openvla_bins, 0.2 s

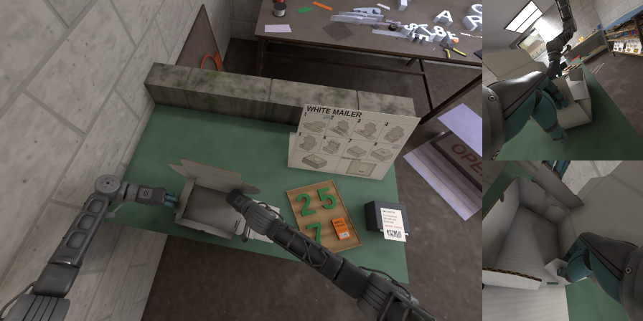R -20 173 838, 3 24 97, -75 -64 18, 0, tips 15 41 123, 17 52 125, 7 45 63, -10 43 55. L -267 173 784, 40 42 81, -91 14 38, 43, tips -4 1 122, 20 -56 125, 4 -59 125, -10 -40 66. Base. Head -5 66. Camera 1738, 0 -41 -91

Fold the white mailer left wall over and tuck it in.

128 129 130 128 128 128 0 128 128 128 128 128 128 128 128 128 128 128 128 128 128 128 128 128 128 121 129 125 129 130 126 128 128 127 128 128 128 128 128 128 128 128 128
